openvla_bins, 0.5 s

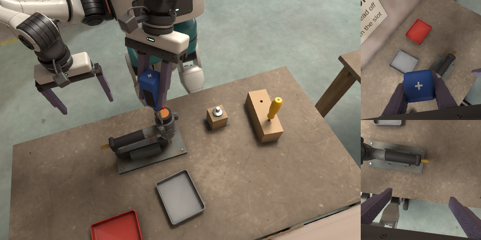R -278 -51 729, 6 50 86, -95 29 -10, 128. L -68 -56 601, -13 77 62, -88 -37 28, 42. Camera 854, -6 -50 -86

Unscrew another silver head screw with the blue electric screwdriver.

128 128 128 128 128 128 255 127 141 147 128 128 128 63
